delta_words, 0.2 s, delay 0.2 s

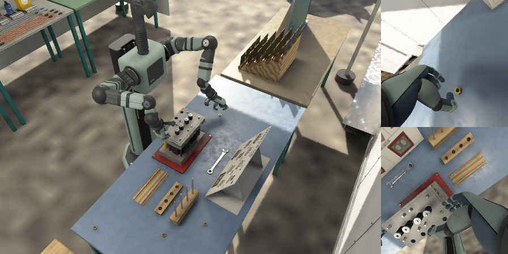R -123 1146 1034, 46 49 74, -29 87 -40, 60, tips 12 3 105, 17 75 106, 3 76 105, -11 76 102. L 174 1380 1411, 0 100 0, -100 0 -1, 18, tips 14 -17 91, 14 -60 91, 5 -36 63, -9 -33 55. Base. Camera 1428, -1 74 68, 100 1 0

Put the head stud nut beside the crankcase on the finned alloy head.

R right 0 open 1t500499500i500500500m500500500r500500500 L down 5 close 4t500497500i501505499m500500499r500500500 B500500500
